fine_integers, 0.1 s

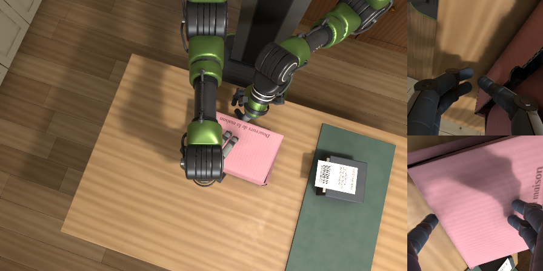R 572 -17 108, -53 21 -82, -80 18 57, 99, tips 0 -61 146, 12 57 147, -12 53 147. L 421 -13 85, -5 -30 -95, 95 27 -14, 5, tips 0 12 145, 12 -11 146, -12 -11 147. Base. Camera 693 -31 933, -18 -6 -98, -31 95 0
57203,-1655,10848,16767,-21628,-7439,9862,0,-6054,14567,1151,5737,14689,-1151,5299,14748,42120,-1325,8462,17642,23913,-4200,536,0,1166,14545,1151,-1074,14635,-1152,-1086,14668,0,0,0

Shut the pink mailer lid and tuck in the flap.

56698,-1450,10129,17224,-22567,-6757,8302,0,-5496,14656,1152,5334,14786,-1152,5250,14752,41602,-1418,7813,17717,23881,-4207,711,0,1382,14561,1151,-1089,14635,-1151,-1119,14680,-9,-12,1
